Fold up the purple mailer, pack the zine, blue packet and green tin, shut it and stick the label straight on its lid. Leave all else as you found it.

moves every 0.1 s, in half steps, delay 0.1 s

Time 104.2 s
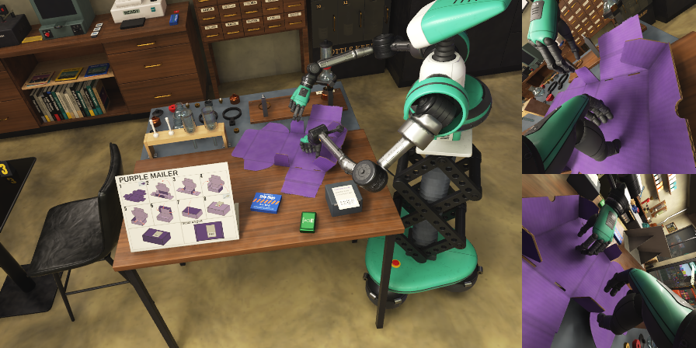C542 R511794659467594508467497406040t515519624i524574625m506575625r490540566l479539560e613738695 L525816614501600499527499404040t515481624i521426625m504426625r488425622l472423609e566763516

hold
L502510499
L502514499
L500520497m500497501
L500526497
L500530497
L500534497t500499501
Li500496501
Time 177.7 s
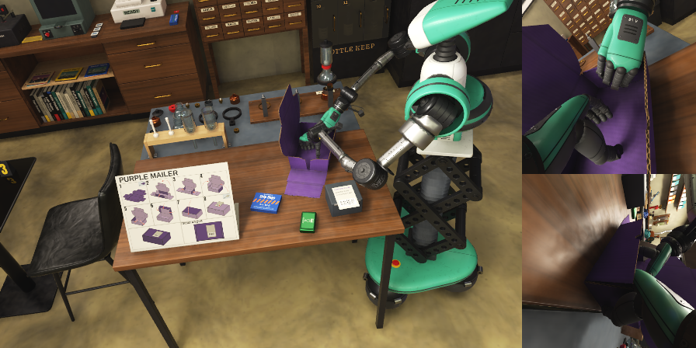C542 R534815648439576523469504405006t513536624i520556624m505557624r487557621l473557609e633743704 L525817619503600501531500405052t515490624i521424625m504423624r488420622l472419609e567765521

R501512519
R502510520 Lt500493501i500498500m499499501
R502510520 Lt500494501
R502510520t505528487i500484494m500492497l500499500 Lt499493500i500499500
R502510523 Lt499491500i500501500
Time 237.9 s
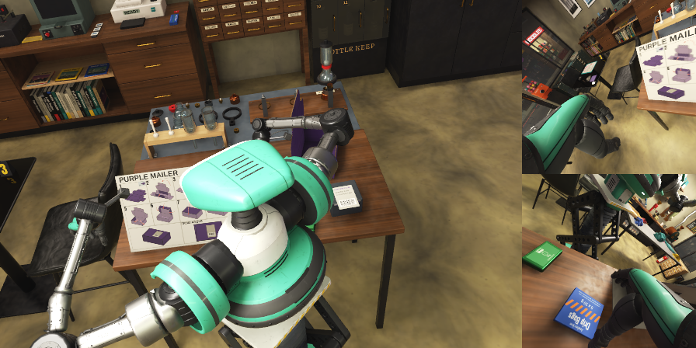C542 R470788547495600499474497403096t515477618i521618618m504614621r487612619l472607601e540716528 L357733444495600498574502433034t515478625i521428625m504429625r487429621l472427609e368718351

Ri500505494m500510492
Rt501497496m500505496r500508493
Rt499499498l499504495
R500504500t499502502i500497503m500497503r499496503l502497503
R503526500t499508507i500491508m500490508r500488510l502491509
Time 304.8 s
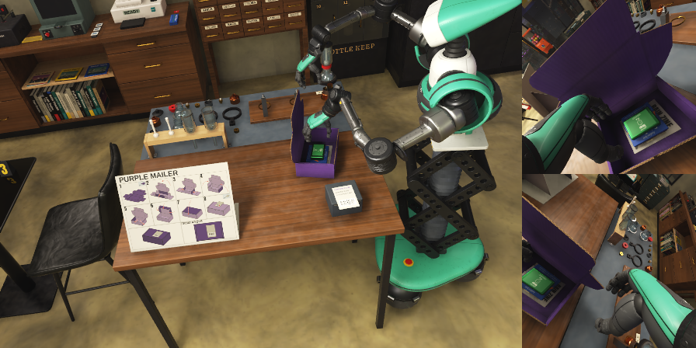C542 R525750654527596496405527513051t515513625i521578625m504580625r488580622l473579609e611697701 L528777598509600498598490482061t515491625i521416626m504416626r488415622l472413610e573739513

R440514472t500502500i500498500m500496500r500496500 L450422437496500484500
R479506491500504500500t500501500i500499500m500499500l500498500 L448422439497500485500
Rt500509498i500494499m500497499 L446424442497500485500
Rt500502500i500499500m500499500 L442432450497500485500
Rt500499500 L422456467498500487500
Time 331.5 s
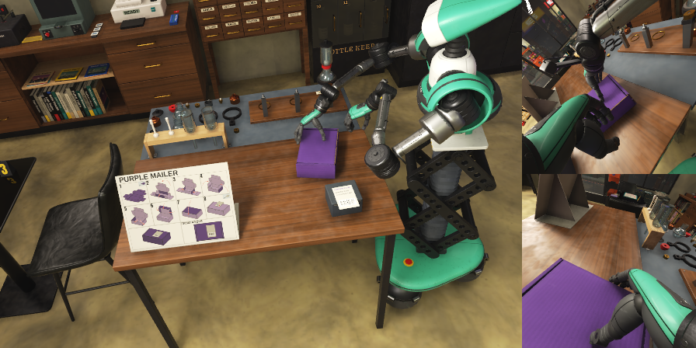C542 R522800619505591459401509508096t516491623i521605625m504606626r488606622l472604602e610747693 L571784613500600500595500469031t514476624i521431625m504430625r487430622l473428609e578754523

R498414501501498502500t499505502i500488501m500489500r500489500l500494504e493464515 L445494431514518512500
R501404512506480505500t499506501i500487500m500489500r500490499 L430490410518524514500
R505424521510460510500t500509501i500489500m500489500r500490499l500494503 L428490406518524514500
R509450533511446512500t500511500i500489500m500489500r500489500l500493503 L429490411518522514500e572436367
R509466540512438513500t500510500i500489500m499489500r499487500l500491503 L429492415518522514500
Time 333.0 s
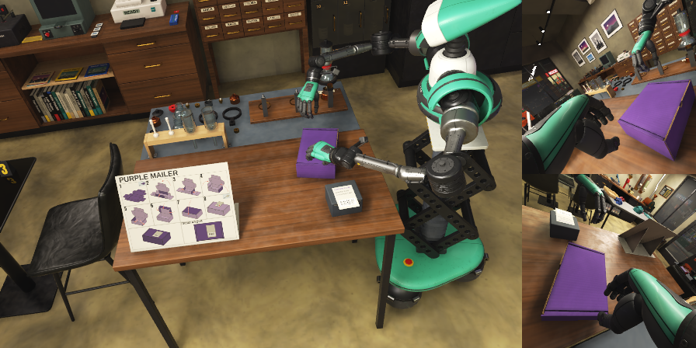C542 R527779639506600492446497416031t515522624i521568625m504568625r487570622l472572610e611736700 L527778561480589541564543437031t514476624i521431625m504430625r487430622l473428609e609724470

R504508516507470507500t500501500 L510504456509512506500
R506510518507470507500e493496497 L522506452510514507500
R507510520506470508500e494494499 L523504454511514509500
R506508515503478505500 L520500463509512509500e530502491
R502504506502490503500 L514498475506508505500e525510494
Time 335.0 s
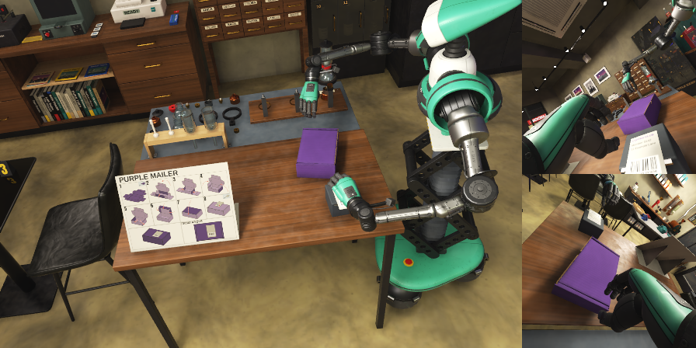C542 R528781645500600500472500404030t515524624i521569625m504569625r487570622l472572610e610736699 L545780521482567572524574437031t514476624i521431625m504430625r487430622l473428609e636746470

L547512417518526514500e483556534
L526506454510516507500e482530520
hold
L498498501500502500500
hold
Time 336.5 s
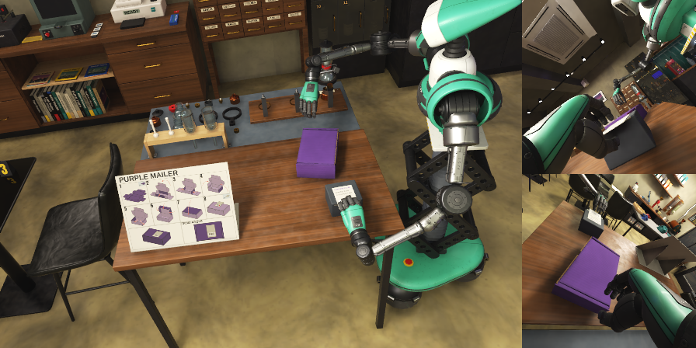C542 R528782645500600500472500404030t515524624i521569625m504569625r487570622l472572610e610736699 L551800517490550586506587451031t514476624i521430625m504430625r487430622l473428609e627767486

hold
hold
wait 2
Lt501499500m500501500r500502500l500501500
Lt501495500i500504500m500504500r500505500l500505500
Lm500504500r500505500
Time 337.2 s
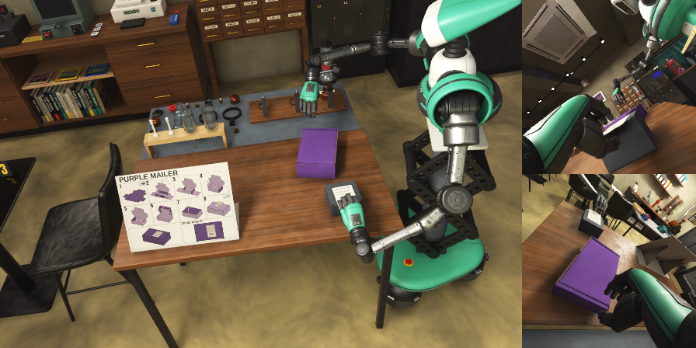C542 R528781645500600500472500404030t515524624i521569625m504569625r487570622l472572610e610736699 L551800519490550586506587451030t515476624i521431625m504431625r487431622l473429609e627767486

Lt500496500i500504500m500504500r500505500l500505500
Lt500496500i500504500m500505500r500505500l500505500
Lt500496500i500504500r500505500l500505500
Lt500496500i500504500m500505500r500505500l500505500
Lt500496500i500504500m500505500r500506500l500505500
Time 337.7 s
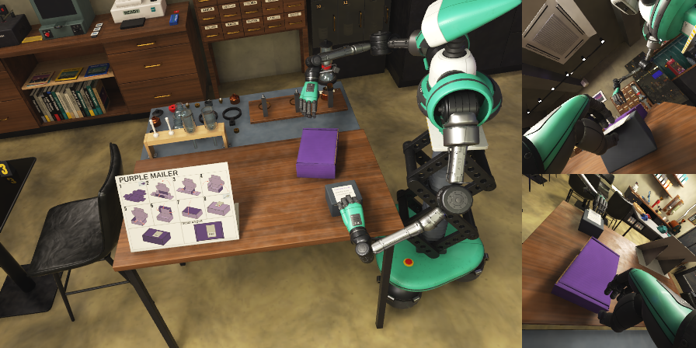C542 R528781645500600500472500404030t515524624i521569625m504569625r487570622l472572610e610736699 L551800519490550586506587451016t515469624i521438625m504438625r487440622l473437609e627767486

Lt499496500i500504500m500505500r500506500l500505500
Lt499496500i500504500m500505500r500506500l500505500
Lt500496500i500504500m500505500r500505500l500505500
Lt500496500i500504500m500505500l500504500
Lt500495500i500505500m500505500l500503500
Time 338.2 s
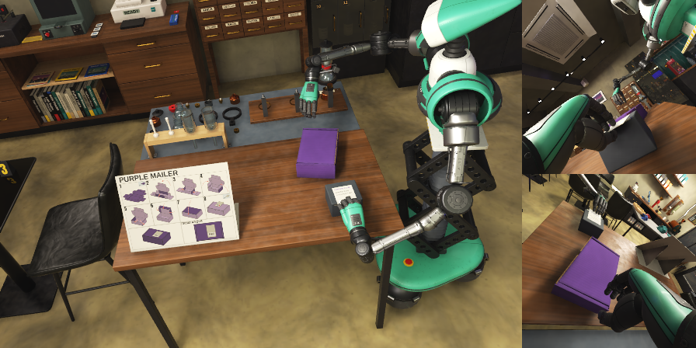C542 R528781645500600500472500404030t515524624i521569625m504569625r487570622l472572610e610736699 L551800518490550586506587451004t515463625i521444625m504445625r487448622l472445609e627767486

Lt500496500i500505500m501500500
Lt501496499i500501500m501502499r500502499l500503500
Lt501490496i499503498m501504498r501503499
Lt502484494i499506497m500506497
Lt502482493i499508497m500507497r501504498
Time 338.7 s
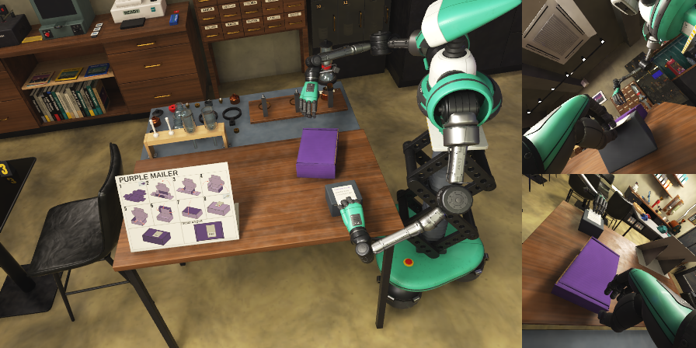C542 R528781645500600500472500404030t515524624i521569625m504569625r487570622l472572610e610736699 L551800518489550586506587451000t515462624i521447625m504446626r487448622l472449609e627767486

hold
hold
L501486502
L500464500
L500440500i500507497l500501500
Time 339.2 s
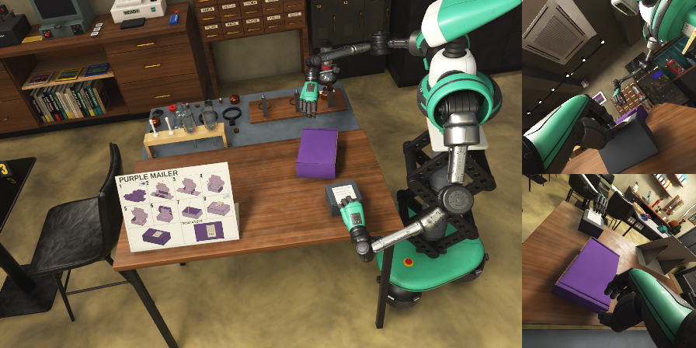C542 R528782645500600500472500404030t515524624i521569625m504569625r487570622l472572610e610736699 L551798519490549586506587451000t515459624i521448625m504448625r488449622l472449609e628767486

L500420500
L502412499t501487495i499509496m501506497r500501500e526490489
L500412503500498500500e524494492
L496426522500490500500e530510508
L494440546500482500500e540522518
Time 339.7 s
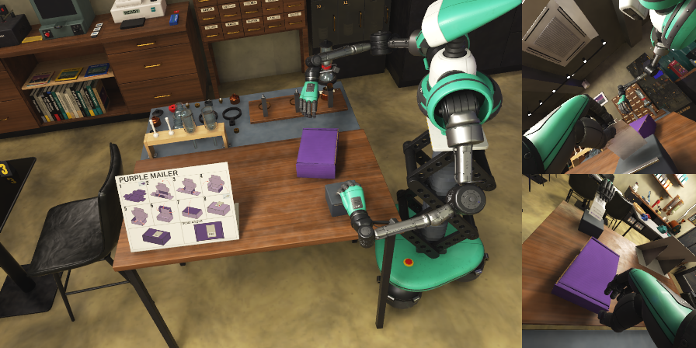C542 R528781645500600500472500404030t515524624i521569625m504569625r487570622l472572610e610736699 L551778519489551586507586450000t515458623i521447625m505448625r488452621l472450609e634764482

L491460573501472502500e554528528
L486474594501464502500e562528534
R500498500 L484484605501458502500e564528541
L484490608501456502500e559528544
L485498609502456499500e550524543
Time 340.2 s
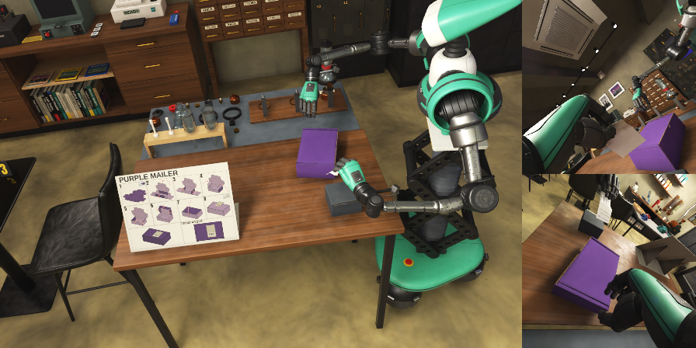C542 R528781645500600500472500404030t515524624i521569625m504569625r487570622l472572610e610736699 L547770541464551579520586454000t515458623i521447625m505448625r488452621l472450609e647770489

L483498610500458500500t501488496e539520541
L483498610501458502500e524518534
L482500609501458502500e506510518
L485502599501462502500e478496486
L488498590501468502500
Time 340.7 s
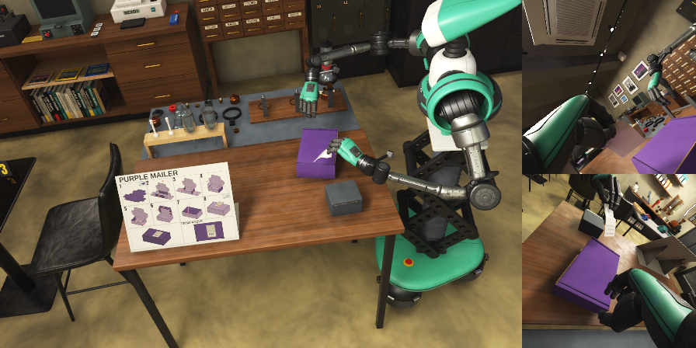C542 R528781645500600500472500404030t515524624i521569625m504569625r487570622l472572610e610736699 L541769569438550561536586465000t515458624i521447625m505448625r488452621l472450609e655775497

L489502584501470502500e397468439
L485506589500464500500e391500489
L482516599499460498500
L485520609496458498500
L484522612497460500500
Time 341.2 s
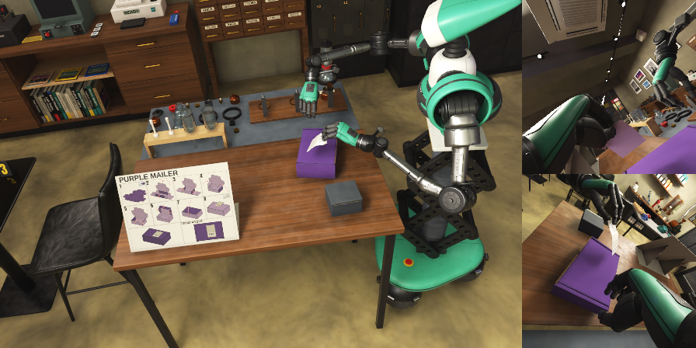C542 R528781644500600500472500404030t515524624i521569625m504569625r487570622l472572610e610736699 L536771592422549539545587479000t515458624i521447625m505448625r488452621l472450609e634775494

L483524610499460498500
L484524600500464500500e469530643
L491512563500478500500e468510579
L498504521
hold
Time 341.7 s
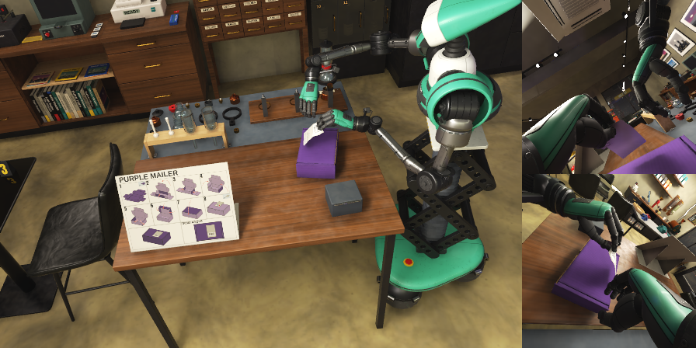C542 R528782645500600500472500404030t515524624i521569625m504569625r487570622l472572610e610736699 L533776614414550514549587491000t515458624i521447625m505448625r488452621l472450609e627787530

hold
hold
hold
L501512504
R498502494 L502524506
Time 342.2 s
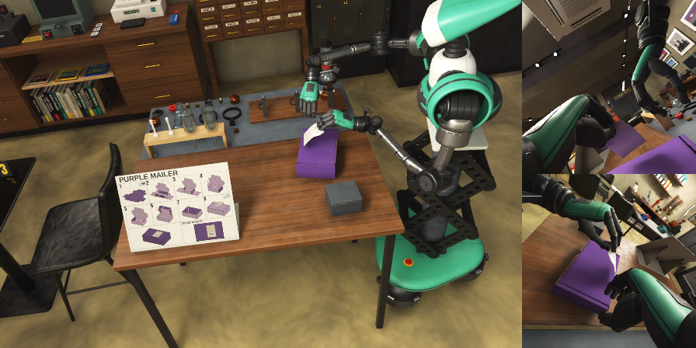C542 R528781645500600500472500404030t515524624i521569625m504569625r487570622l472572610e610736699 L533776613414550515549587491000t515458624i521447625m505448625r488452621l472450609e627788530

R485510466502498499500 L508532504501502502500
R472518434 L511532502501502504500
R464522415500498500500 L516530498502500506500
R464522412500498500500 L518530497501500509500
R476526421 L520528498501500512500
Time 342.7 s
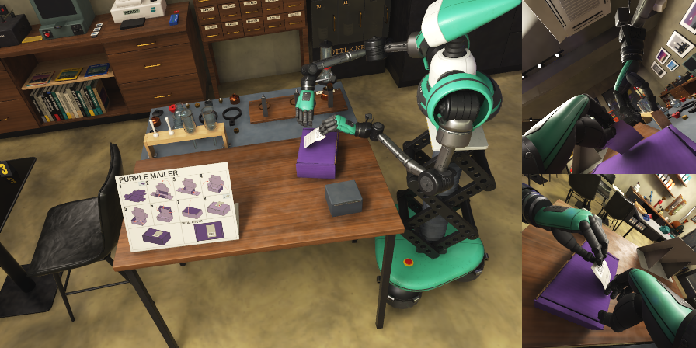C542 R522785631501600500474500403030t515524624i521569625m504569625r487570622l472572610e603738691 L535784614413547516546588492000t515458624i521447625m505448625r488452621l472450609e628788529

R488530432 L522528496502500513500
R496532446 L522528496503500515500
R498530457e491508477 L520528498503502518500
R501530474 L512516499t501489496i500510496
R503526490 L504506499
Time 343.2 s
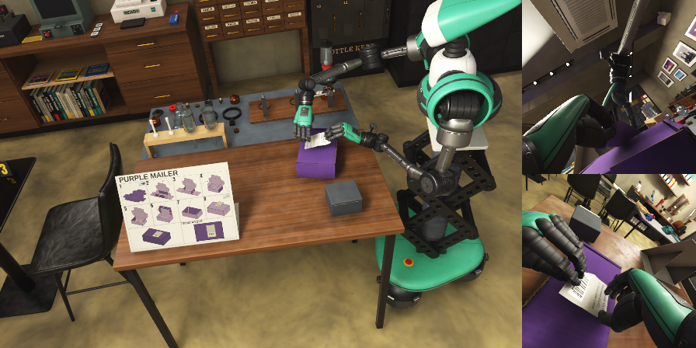C542 R520794616501600500474501403030t515524624i521569625m504569625r487570622l472572610e596741680 L540791613408534517533594493000t515458624i521447625m505448625r488452621l472450609e628787526

R504516499
R501504502
hold
hold
R502500499 Lt500494498i499507497m500505497
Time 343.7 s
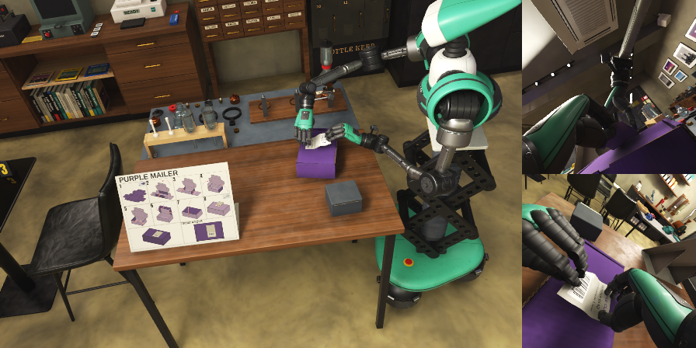C542 R520796616500600500474500403030t515524624i521569625m504569625r487570622l472572610e596742680 L541791613408534517534594493000t515458624i522447625m505448625r488452621l472450609e628787526

R500504500 Li499506497
R500506500
R500508500 Lm500504498
R500508500
hold
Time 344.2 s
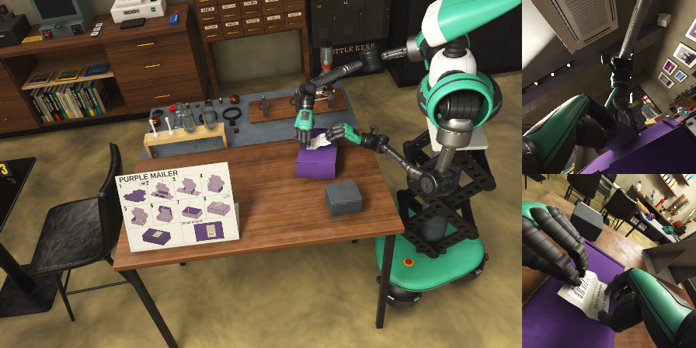C542 R520797615500600500474500403030t515524624i521569625m504569625r487570622l472572610e596743679 L541791613408534517534594493000t515459624i522447625m504448625r488452621l472450609e628787526

R501508502
hold
Rt499501500m500501501
Lt500495498i499505498m500503498
R501510502 Lt500498499i500502499m500501499
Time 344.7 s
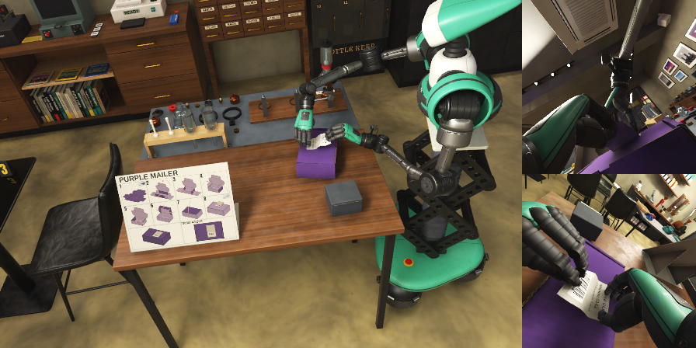C542 R520797615500600500474500403030t515524624i521569625m504569625r487570622l472572610e596743679 L541791613408534517534594493000t515459624i522447625m504448625r488452621l472450609e628787526

Lt500501500i500499500m500499500r500499500l500499500
Lt500501500i500498500m500498500r500498500l500498500
Lt500502500i500498500m500498500r500497500l500497500
Rm500502501 Lt500503500i500497500m500497500r500497500l500497500
Lt499506500i500494500m500493500r500493500l499493500
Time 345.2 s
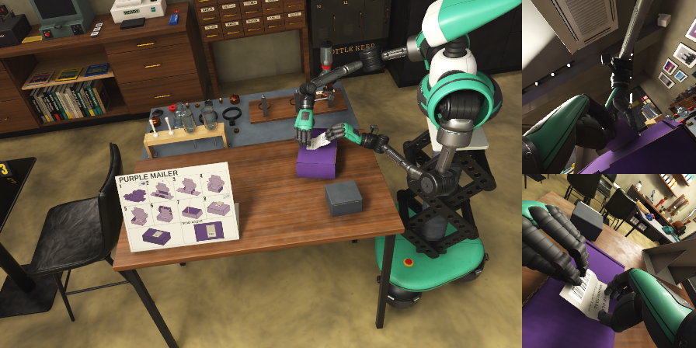C542 R520797615500600500474500403030t515524624i521569625m504569625r487570622l472572610e596743679 L541791613408534517534594493000t516461624i522445625m504446625r488450621l472448609e628787526

Lt499514500i500488500m500488500r500487500l500483500
Lt499518500i500488501m500488500r500483501l500487500
Lt499517500m500491501l500492500
Rt498501500m501502501 Lt499512500l500494500
Lt498506500m500498500
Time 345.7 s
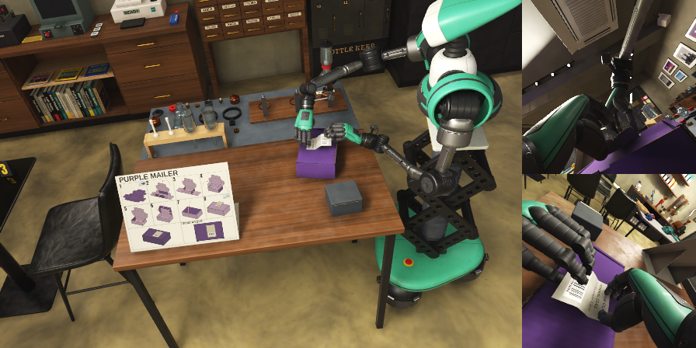C542 R520797615500600500474500403030t515524624i521569625m504569625r487570622l472572610e596743679 L541791613408534517534594493033t516480624i522431625m504432625r488431622l472433609e628787526

hold
Lt498499500
L502500499t497497500
Rm499501501 L516502496500498497500t497496500
L536506492499498496500t497496500
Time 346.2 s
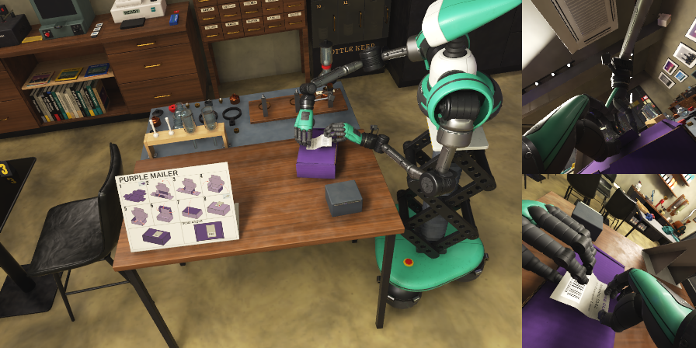C542 R520797615500600500474500403030t515524625i521569625m505570625r487570622l472572610e596743679 L541791613408534517534594494036t515481624i522431626m504431625r488430622l472428610e628787526

L549508489500498493500t499496500
L556510489499498488500t501496500e536500479
L561514488496500481500
Rm500502501 L561520488495500472500
Rt500502499 L541536492495500469500t501499500
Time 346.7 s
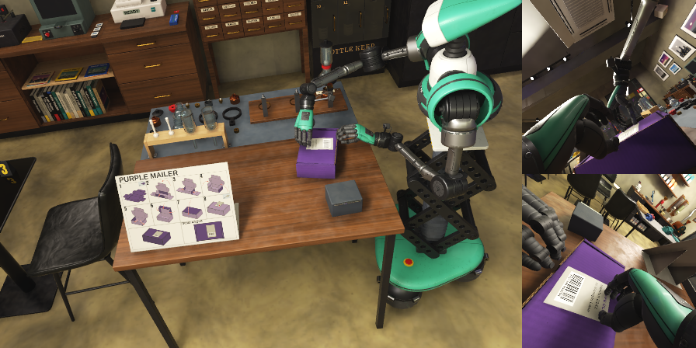C542 R520797615500600500474500403030t514524625i521569625m504569625r487570622l472572610e596743679 L556794610412545515545589492030t514476624i522431626m504431625r488430622l472428610e637787521

L518552497495500472500
L503560498494500475500
Rt501499500 L499556498495500476500
Ri500500501 L488536501498500484500
R500510503t501498501m499503502 L478516504500500493500
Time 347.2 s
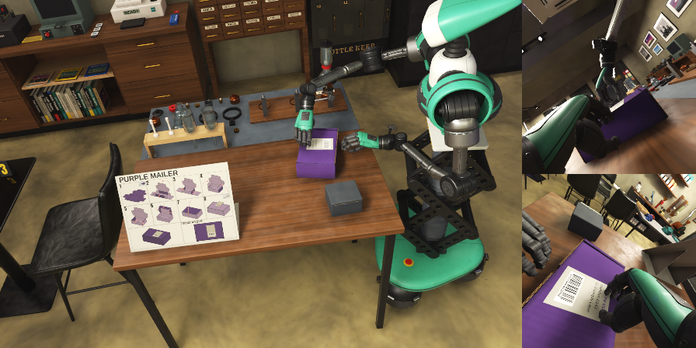C542 R520797615500600500474500403028t515526624i521569625m504569625r487570622l472572610e597743679 L560808609425565513564576489030t515476624i522431626m504431625r488430622l472428610e645787521

L482506503
Ri500501500 L491502501499500498500
hold
hold
R502510503
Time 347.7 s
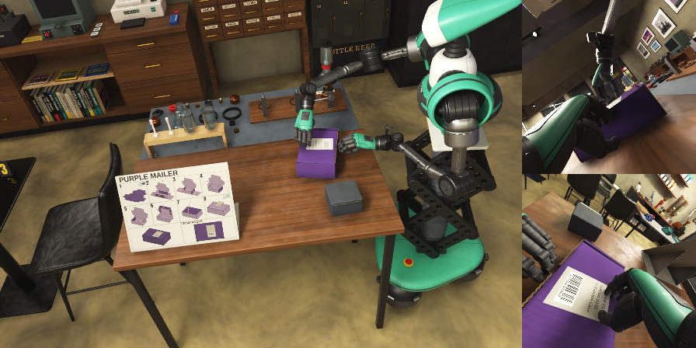C542 R520797615500600499474499403029t515524624i521569625m504569625r487570622l472572610e596743679 L558809610427567512566574489030t515476624i522431626m504431625r488430622l472428610e644787523

R514510499m500504501
R528510497
R538510495
R539510496
R538510495
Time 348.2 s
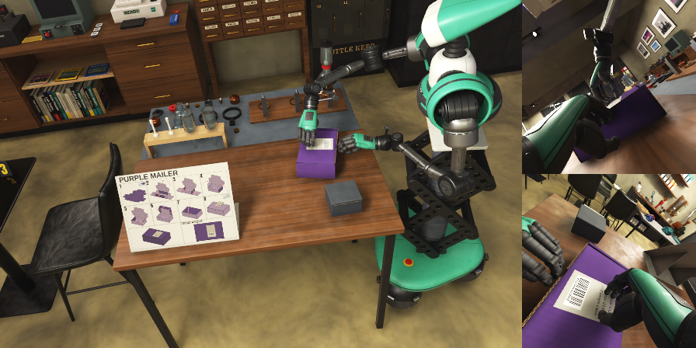C542 R525797614499600500474500403031t515524625i521569625m504571625r487570622l472572610e599744683 L557809610427567512566574489030t515476624i522431626m504431625r488430622l472428610e644787523

R538510495
R538510495m501501502
R541510495
R541510495m501501502
R538510495
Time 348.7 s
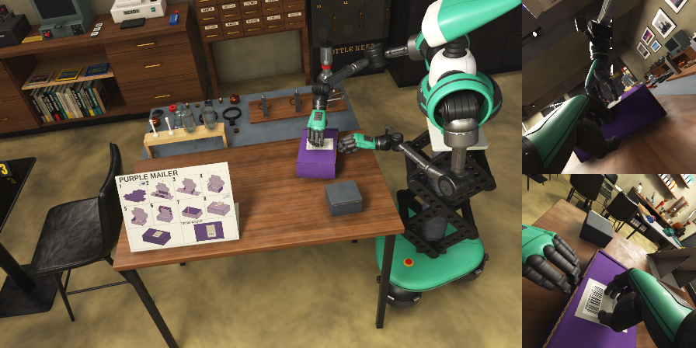C542 R534797613499600500474499403030t515524625i521569625m504570625r487570622l472572610e603745688 L557809610427567512566574489030t515476624i522431626m504431625r488430622l472428610e644787523

R538510495m500502501
R536508496
R525508497
R512508499
hold
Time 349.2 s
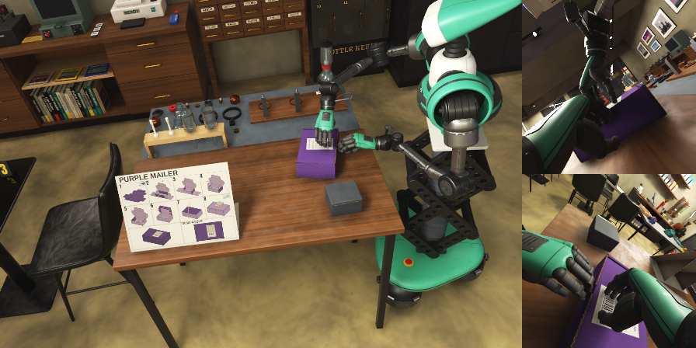C542 R542797612499600500474500403030t515524625i521569625m504569625r487570622l472572610e607746692 L557809610427567512566574489030t515476624i522431626m504431625r488430622l472428610e644787523

hold
R501464502t500495500i500505500m501508501r500505500l500505500 L519498496t500506500i499494500m500494500r500494500l500494500e503496488
R501420504t500487499i500511500m501514501r500511500l500510500 L536496489502502499500t500512500i499488500m500488500r500489500l501490500
R501394522500508500500t500484500i500515500m500517500r500515500l500515500 L532490465502504499500t500516500i500484500m500485500r500485500l500484500
R508406541502514499500t500483500i500517500m500515499r500517500l500516498 L513482439499506498500t500515500i500486500m500486500r500487500l501488499
R511424566502522499500 L497474416499508498500r500490500
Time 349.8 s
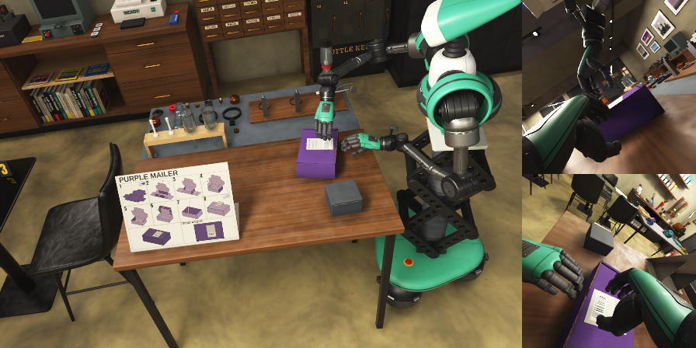C542 R542785613500600500472500404053t515513624i521580626m505582626r487580622l472583610e607741695 L562808607427567514566574488052t515486624i521419626m504420625r488420622l472417610e646786518

R511444583499528498500m500504499l500505498 L488470408499508498500l500497499
R513466597499532498500e564468558 L483468404499508498500
R515484603502534499500 L483466404499510498500
R515494607502536499500 L484466403500510500500
R515496600502534499500 L484466403500508497500
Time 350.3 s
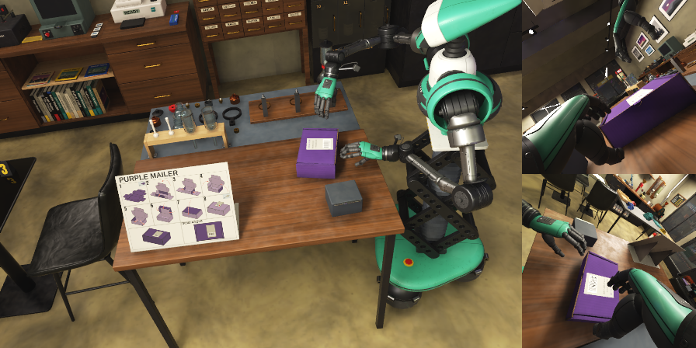C542 R545772635500600500449500414075t515502624i521591626m505591625r487592622l472593607e621732708 L560801583430569519566573482070t515496624i521411626m504411625r488410622l472409609e645773492

R511500563502522499500 L483466404499510496500e460384403
R502500523 L484466413498512497500
L488476445499508498500
L495492479
hold
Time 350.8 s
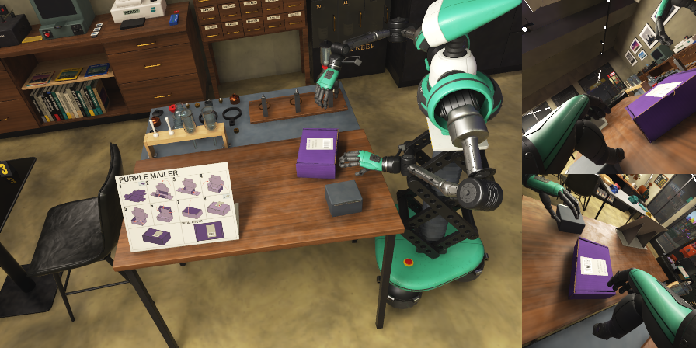C542 R547771649501600501436501424075t515502624i521591626m504591625r487592622l472594607e631729714 L556792561434571525566571476070t515496624i521411626m504411625r488410622l472408608e636746470

hold
L500500500
hold
hold
hold
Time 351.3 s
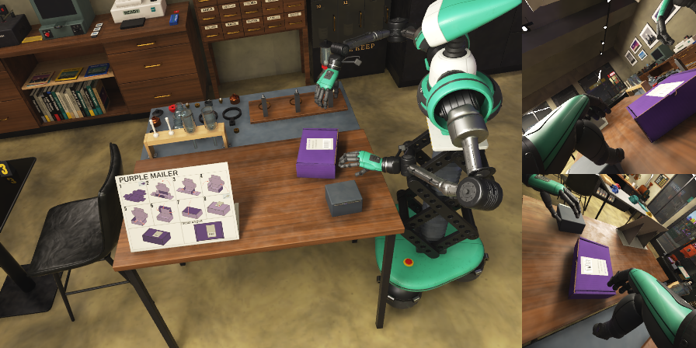C542 R547771649501600501436501423075t515502624i521591626m504591625r487592622l472594607e631729714 L556792561434571525566571476070t515496624i521411626m504411625r488410622l472408608e636745470

hold
L500498500
R502490499e500502497 L500488500e500490500
R502472499e503498493 L500472500e502476499
R500454500e503490490 L500456500e502462499
R500446500e502484489 L502446499e500454497
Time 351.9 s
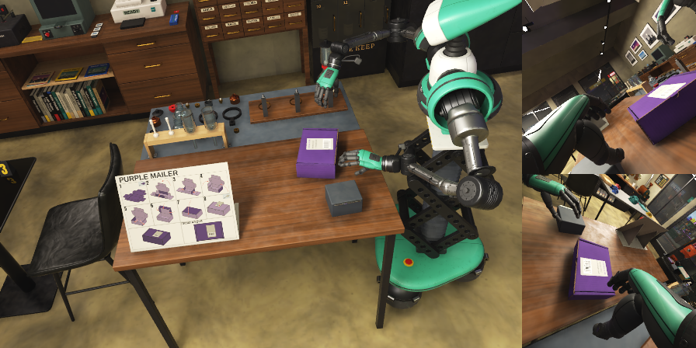C542 R547769649501600501436501423075t515502624i521591626m504591625r487592622l472594607e631730713 L556790561434571525566571476070t515496624i521411626m504411625r488410622l472408608e636743470

R502454499e502482489 L502452499e502456499
R500460500500500500500e502478489 L500460500e504462502
R500462500e502476489 L500462500e504462502
R500462500e502476489 L500462500e504462502
R500468500e501480487 L500466500e505464504
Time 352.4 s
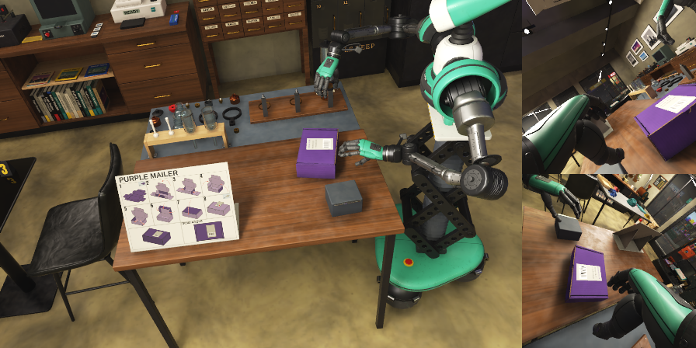C542 R547756649501600501436501423075t515502624i521591626m504591625r487592622l472594607e632724710 L556777561434571525566571476070t515496624i521411626m504411625r488410622l472408608e637732469

R500476500e502486486 L500476500e506472505
Re502498489
R500502500
L500502500
hold
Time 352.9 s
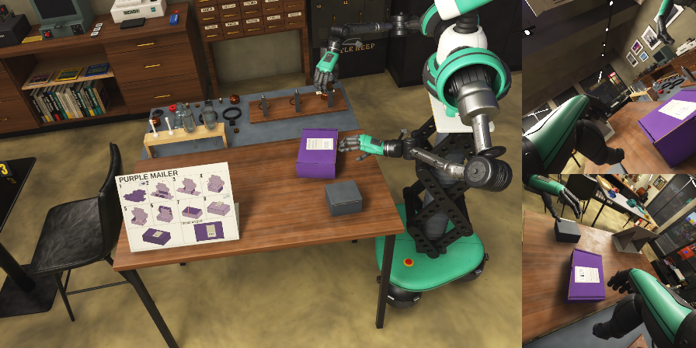C542 R547752649501600501436501423075t515502624i521591626m504591625r487592622l472594607e632722708 L556772561434571525567571476070t515496624i521411626m504411625r488410622l472408608e638726470

hold
hold
hold
hold
hold
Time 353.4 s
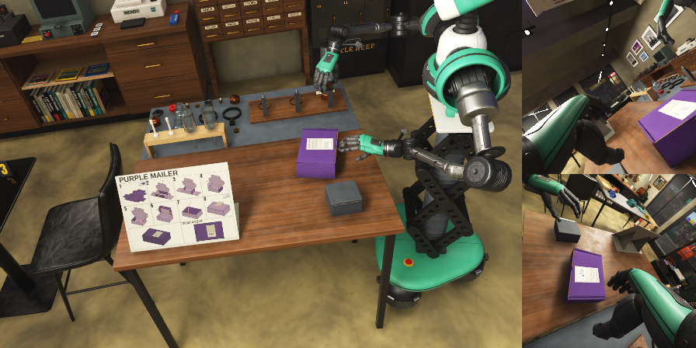C542 R547752649501600501436501423075t515502624i521591626m504591625r487592622l472594607e632722708 L556772561434571525566571476070t515496624i521411626m504411625r488410622l472408608e638726470

hold
hold
R500498500
hold
hold
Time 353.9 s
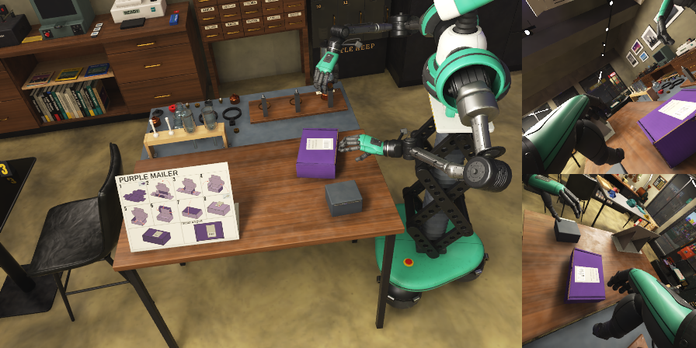C542 R547752649501600501436501423075t515502624i521591626m504591625r487592622l472594607e632722708 L556772561434571525567571476070t515496624i521411626m504411625r488410622l472408608e638726470

done
